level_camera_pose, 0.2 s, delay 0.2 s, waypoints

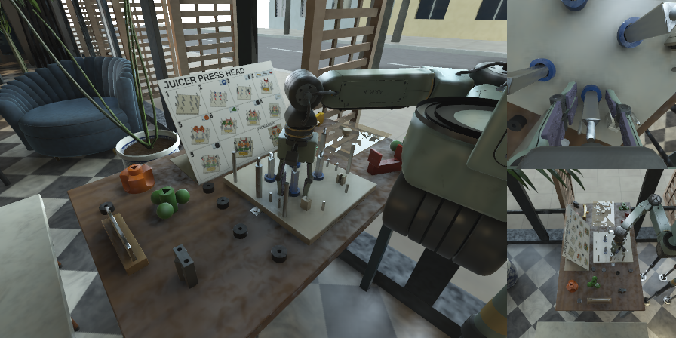R 97 384 505, 0 100 0, 95 0 -32, 48. Base. Camera 422, -1 54 84, 100 1 0
R524596376500600500595500468048 B500500500

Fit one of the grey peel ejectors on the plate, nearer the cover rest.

R524585376500600500595500468048 B499500500
